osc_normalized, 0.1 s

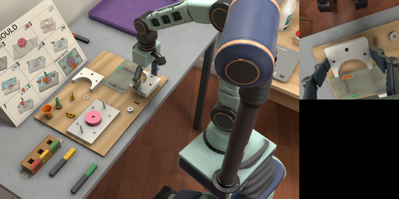R 394 27 55, 0 1 -100, -18 98 1, 99. Base. Camera -339 754 1124, 46 -47 -75, -71 -71 1

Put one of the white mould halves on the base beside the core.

[0.002, 0.087, 0.108, -0.011, 0.002, -0.132, -0.25, 0.000, 0.000, 0.000]
